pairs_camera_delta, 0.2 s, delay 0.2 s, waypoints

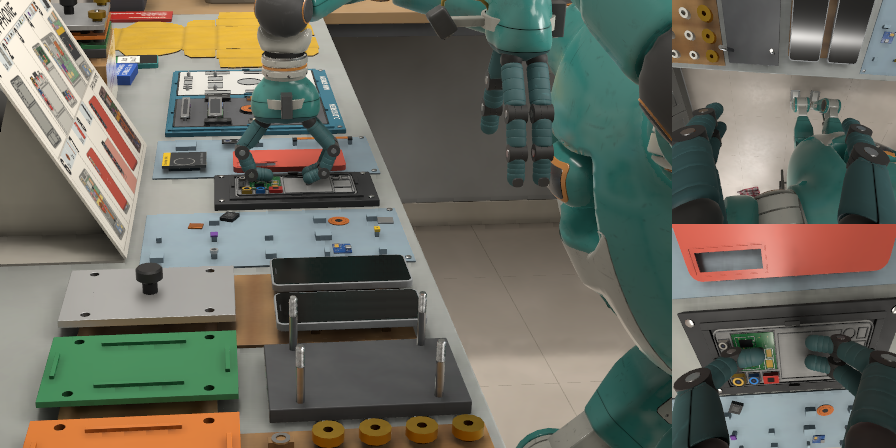R -66 -57 1516, 0 93 37, 100 -4 8, 39, tips 0 -28 129, 12 28 131, -12 28 131. L 162 -76 1049, -1 92 38, -11 -38 92, 126, tips 0 75 145, 12 -74 147, -12 -74 147. Base. Camera 526, 1 -93 -38

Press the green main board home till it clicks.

R: position x=+10 y=-15 z=-17 rotation rx=+0.2 ry=+6.5 rz=-0.5 grip=-9 thumb thumb_x=+0 thumb_y=+3 thumb_z=+1 index index_x=+0 index_y=-7 index_z=+0 middle middle_x=+0 middle_y=-7 middle_z=+0 | L: position x=-2 y=+0 z=+0 rotation rx=-0.1 ry=+0.1 rz=-0.2 | base forward=+0 left=+0 turn_left=+0.0
